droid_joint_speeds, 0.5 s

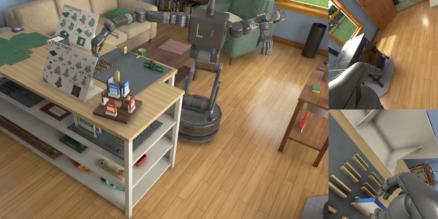R joints 101 78 -99 57 79 -49 -6, 488 -739 112, -9 -30 -95, 96 -27 0, 25, tips 15 27 124, 24 67 126, 6 67 126, -10 40 66, -21 39 60. L joints 61 124 -25 135 98 -78 56, 276 428 293, 0 0 -100, -86 -50 0, 96, tips 15 12 123, 21 -106 124, 4 -106 125, -13 -107 122, -28 -104 102. Torso joints 231. Base. Camera 2327 357 1183, -77 -22 -60, -32 94 7

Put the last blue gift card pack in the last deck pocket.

[-0.08, -0.01, -0.01, -0.01, 0.02, 0.09, 0.02, 0.73, 0.000, 0.000, 0.000, 0.000, 0.000, 0.000, 0.000, 0.000, 0.000, 0.000, 0.000, 0.000, 0.000, 0.000, 0.000, 0.00, 0.00, 0.00, 0.00, 0.00, 0.00, 0.00, 0.00, 0.000, 0.000, 0.000, 0.000, 0.000, 0.000, 0.000, 0.000, 0.000, 0.000, 0.000, 0.000, 0.000, 0.000, 0.000, 0.000, 0.000, 0.000, 0.000]
